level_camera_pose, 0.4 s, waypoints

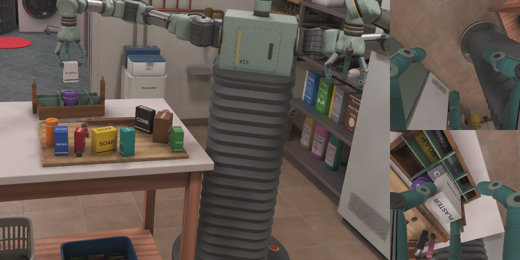R -469 570 2082, 1 100 -1, 61 0 79, 66, tips 0 -39 148, 37 22 146, -35 21 147. L 518 434 1623, 0 100 0, -98 0 -22, 92, tips 0 53 146, 47 -27 147, -46 -27 147. Base. Camera 1648, 3 37 93, 100 -8 0
R383642770501600499561500579066t500500500i500500500m500500500 L630608656500600500402500478092t500500500i500500500m500500500 B500500500

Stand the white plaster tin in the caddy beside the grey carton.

R377649775500600500561500579063t500502499m502497500 Lt500499500i499500500
